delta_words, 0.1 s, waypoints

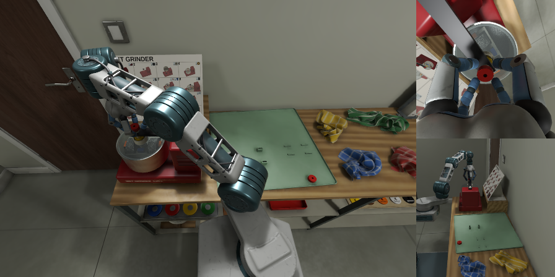R -286 504 452, 1 100 0, -98 1 -18, 46, tips 0 -32 157, 33 0 157, 0 33 157, -33 0 157. Base. Camera 776, 0 79 62, 100 0 0

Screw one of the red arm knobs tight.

R right 1 ccw 17i500500500m500500500r500500500 B500500500
